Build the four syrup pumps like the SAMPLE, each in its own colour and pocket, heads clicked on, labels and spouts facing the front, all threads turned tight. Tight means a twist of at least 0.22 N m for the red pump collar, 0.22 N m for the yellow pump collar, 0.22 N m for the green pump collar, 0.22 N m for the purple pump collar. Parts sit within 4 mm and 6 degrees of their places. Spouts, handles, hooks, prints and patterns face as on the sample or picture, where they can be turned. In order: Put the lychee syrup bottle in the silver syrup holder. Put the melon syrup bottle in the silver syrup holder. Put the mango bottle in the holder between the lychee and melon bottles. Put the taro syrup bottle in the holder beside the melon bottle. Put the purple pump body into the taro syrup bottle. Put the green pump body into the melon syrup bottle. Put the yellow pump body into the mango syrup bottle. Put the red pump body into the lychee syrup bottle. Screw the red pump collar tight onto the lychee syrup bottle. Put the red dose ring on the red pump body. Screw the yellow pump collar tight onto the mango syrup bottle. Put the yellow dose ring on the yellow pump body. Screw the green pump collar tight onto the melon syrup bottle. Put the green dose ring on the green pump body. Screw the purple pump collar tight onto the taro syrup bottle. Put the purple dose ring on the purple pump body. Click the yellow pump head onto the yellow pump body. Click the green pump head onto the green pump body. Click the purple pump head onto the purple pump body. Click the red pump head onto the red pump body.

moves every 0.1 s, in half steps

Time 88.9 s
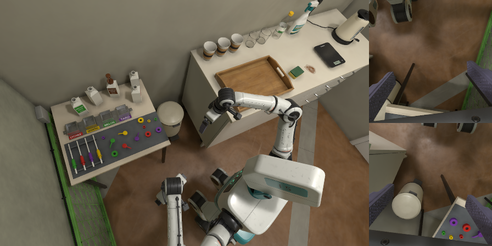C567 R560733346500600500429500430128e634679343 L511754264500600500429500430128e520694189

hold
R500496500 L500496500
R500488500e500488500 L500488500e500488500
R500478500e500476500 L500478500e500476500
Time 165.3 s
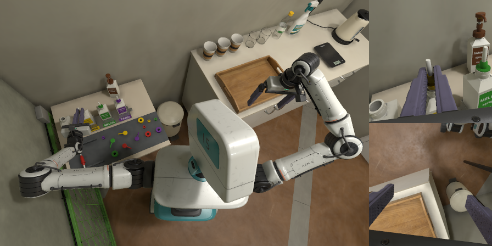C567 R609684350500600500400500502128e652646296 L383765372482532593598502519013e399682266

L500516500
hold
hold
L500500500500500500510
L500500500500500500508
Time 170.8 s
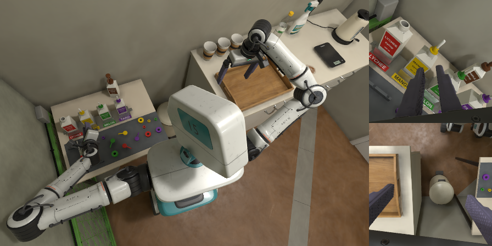C567 R576684381500600500404500471128e634646343 L398759344460556573530433568021e403680236

L488548448509456437500
L488546448507454439500e516492475
L489546446508452441500
L491546447507448443500
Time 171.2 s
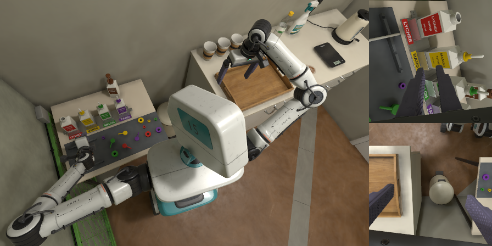C567 R576684381500600500404500471128e634646343 L395769332466569564472428563021e407677230

L491548447504446444500
L489546446502446447500
L487546445503444450500
L489546446502442452500
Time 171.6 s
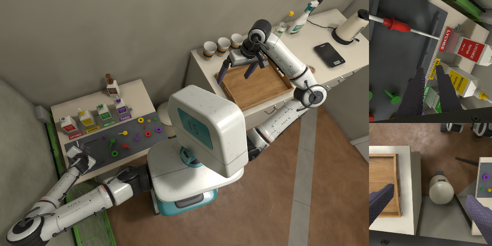C567 R576684381500600500404500471128e634646343 L393779320472580553424448538021e409676228

L491544447501440453500
L491546447498438454500
L489546446496438457500
L489544449495438462500
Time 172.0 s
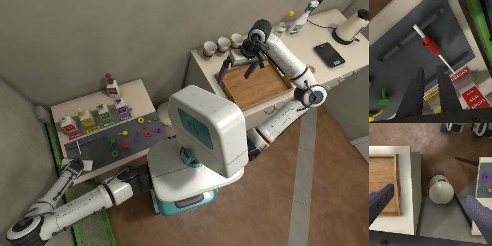C567 R576684381500600500404500471128e634646343 L390789309479589541402479495021e408676229

L491540450496438465500e496508502
L494532461495450474500
L495522474497466482500
L498512485496482491500
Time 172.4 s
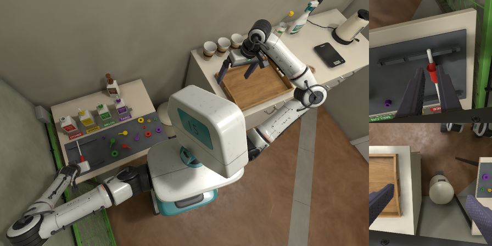C567 R576684381500600500404500471128e634646343 L389797300485594532409499459021e407677229

hold
hold
hold
L496524510
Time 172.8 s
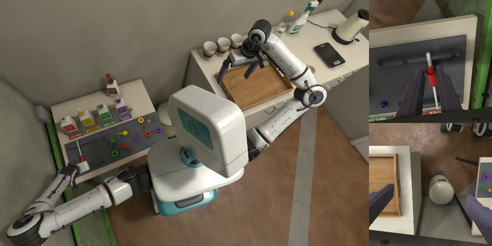C567 R576684381500600500404500471128e634646343 L389797299485594530410500456021e407677230

L493548519
L491550518
L493538512500500500488
L499520506
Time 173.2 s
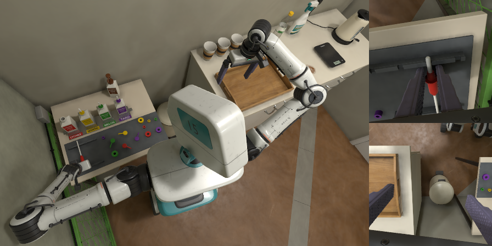C567 R576684381500600500404500471128e634646343 L387807303485594530410500457021e403685235

hold
hold
L502496501500502500500
L499476502501506503500
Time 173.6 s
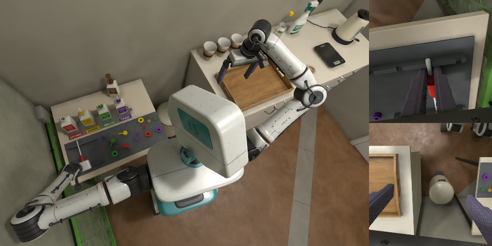C567 R576684381500600500404500471128e634646343 L387807303485594530410499457013e402685235

L498450503499512509500
L494428510497528524500
L487416518493546538500
L480410528490554546500e522474476
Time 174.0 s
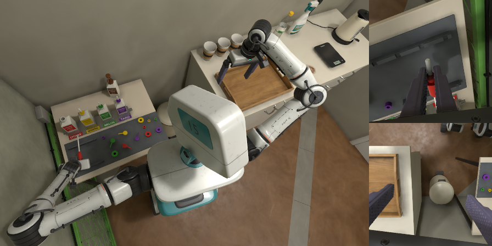C567 R576684381500600500404500471128e634646343 L386792305476592532404482477013e407678230

L478412536487554548500e515482488
L474414545481552549500e504488498
L472416549478552550500
L473420551477550549500
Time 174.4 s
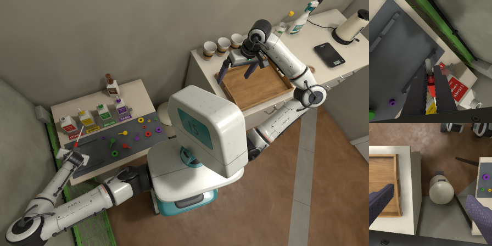C567 R576684381500600500404500471128e633646343 L380773314456583534417448521013e408675229

L471420555474548550500
L471422558469546549500
L470424559467544550500
L469426561466542552500
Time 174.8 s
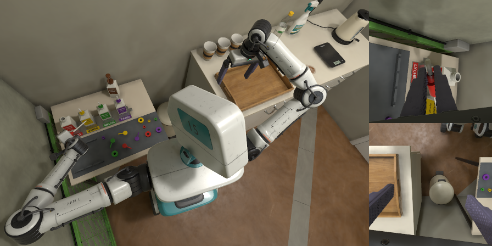C567 R576684381500600500404500471128e633646343 L374756327439571535455433559013e404677235

L469428561464540551500
L468428563459536550500
L469430565457534551500
L468432567452532550500
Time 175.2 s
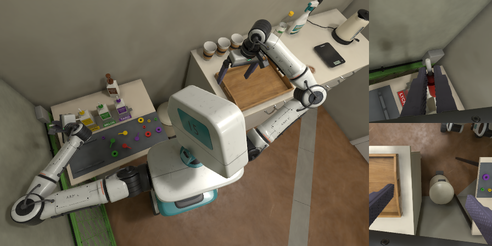C567 R576684381500600500404500471128e633646343 L367739341425556534500447585013e398690246

L468436567452528550500
L470442566453524549500e492576577
L473450563455520545500e498556572
L479470548464514534500
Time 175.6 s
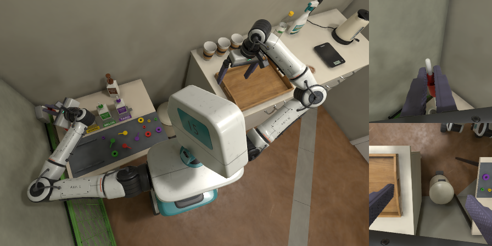C567 R576684381500600500404500471128e634646343 L360727355414539532528486595013e396707263

L487492529477510521500
L494502513488506511500
L500502504
hold
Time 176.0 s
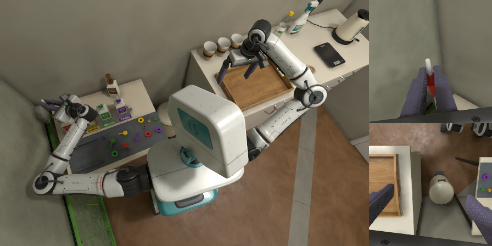C567 R576684381500600500404500471128e634646343 L358726359411534531533500594013e396710267

L500500500
L498504499
L498524499498500496500
L501552498497500493500
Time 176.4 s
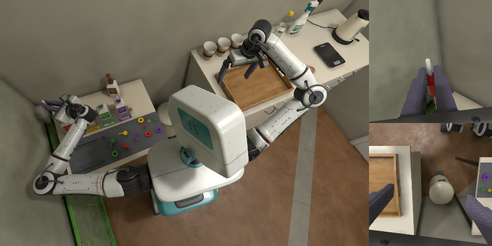C567 R576684381500600500404500471128e634646343 L358729359412536531533500594013e396710267

L502578501
L500594500
L500598500
L502592501
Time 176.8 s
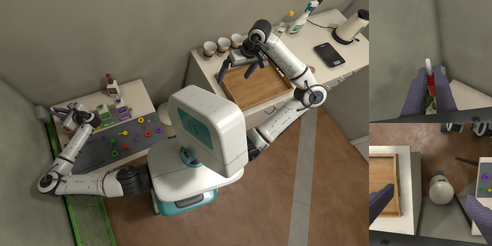C567 R576684381500600500404500471128e634646343 L358750359412537531533500594013e397715267

L501574498
L501556498
L500544500
L500540500
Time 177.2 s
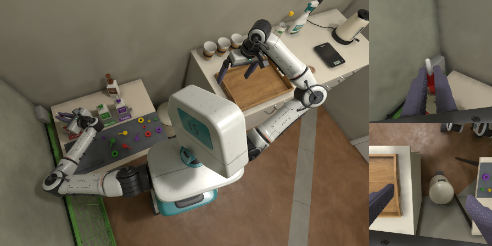C567 R576684381500600500404500471128e634646343 L358762359412537531533500594013e399720267

L500536500
L502528501
L500516500
L500506500
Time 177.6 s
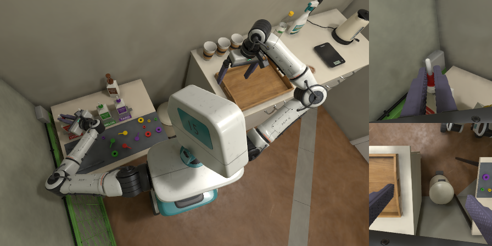C567 R576684381500600500404500471128e634646343 L358767359412537531533500594013e400723268

hold
L501500498498500499500
hold
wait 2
L499500502500500500510
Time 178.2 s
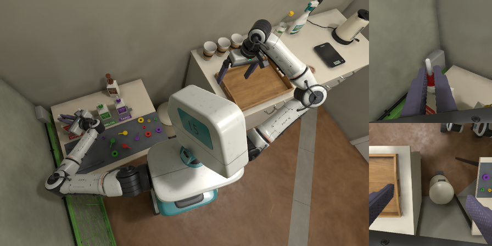C567 R576684381500600500404500471128e634646343 L358767359412537531533501594013e400722268

L499500502500500500508
hold
hold
hold
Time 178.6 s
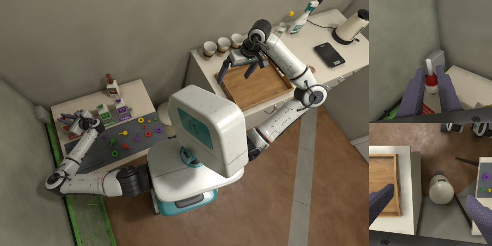C567 R576684381500600500404500471128e634646343 L358767359412537531533501594021e400722268

hold
L503500499
L519492493
L540484485501500498531
L562480480513492487500
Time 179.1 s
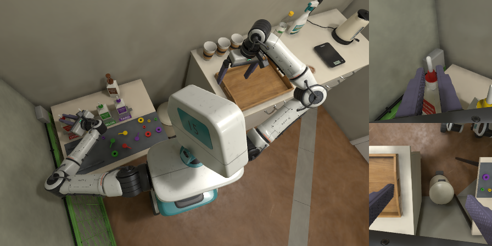C567 R576684381500600500404500471128e634646343 L363765358413538531534500594021e400722267

L582482478530482471500
L593494480539474460500e502510508
L599506484543468454500e507522519
L601514490544462452500
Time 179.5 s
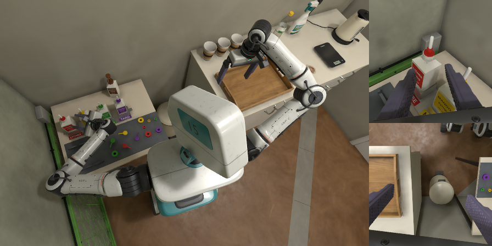C567 R576684381500600500404500471128e633646343 L383764353420553529512468594052e400724269

L600522491541460453500
L600528494538456453500
L601530497536454454500
L600534498532454456500e519518549
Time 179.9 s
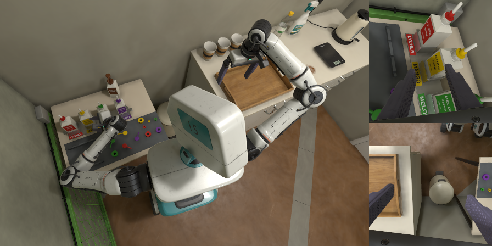C567 R576684381500600500404500471128e633646343 L405769352434571523467445577052e407737276

L595534498530452460500e494472555
L593534499527448460500e494470555
L596538501524444458500e509492550
L596540501521442459500e520510543
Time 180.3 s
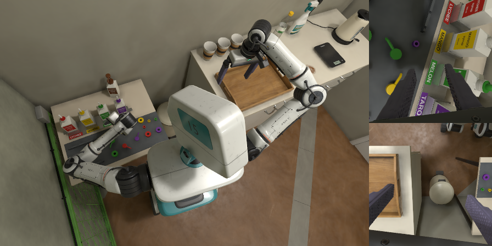C567 R576684381500600500404500471128e634646343 L426777352450585517426448543052e408733288

L598540502520440461500e526522535
L597542504517438461500e523516535
L597542504513438461500e516502536
L596540505509436463500e513494536
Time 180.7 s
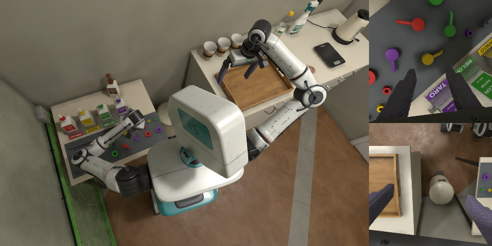C567 R576684381500600500404500471128e633646343 L448786353470595510404471497052e413736297

L596542505505436465500e517498534
L594542504502436466500e527520521
L589540504498436468500e537540509
L573534503497446475500e536540503
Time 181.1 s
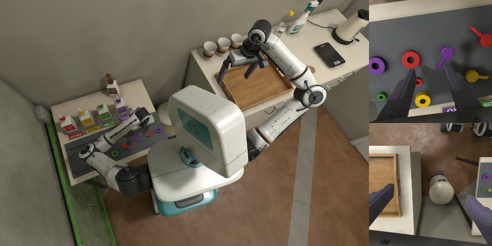C567 R576684381500600500404500471128e633646343 L469795354492600502413494451052e420740302

L552524504499462483500
L528514501499478490500
L511504502
hold
